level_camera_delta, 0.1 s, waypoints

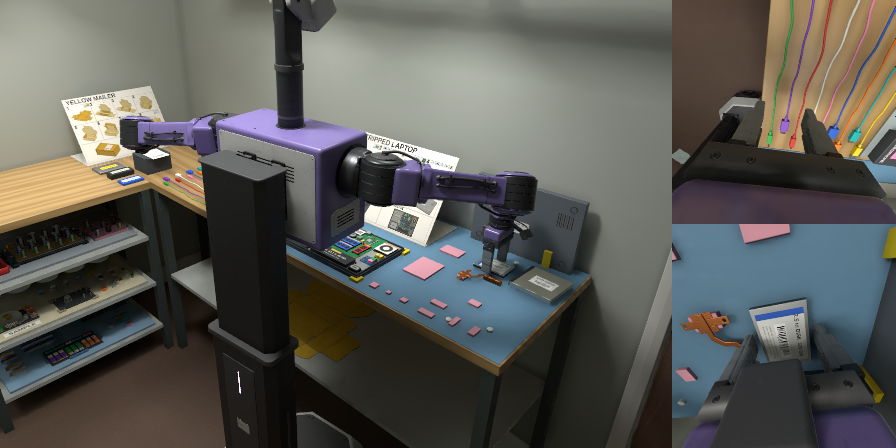R 477 815 1374, 0 100 0, 69 0 73, 82. L -384 758 1747, 0 100 0, 70 0 72, 52. Base. Camera 840, 0 45 89, 100 -1 0

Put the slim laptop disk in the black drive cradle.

R500500500499500499478 L500500500499501500500 B500500501
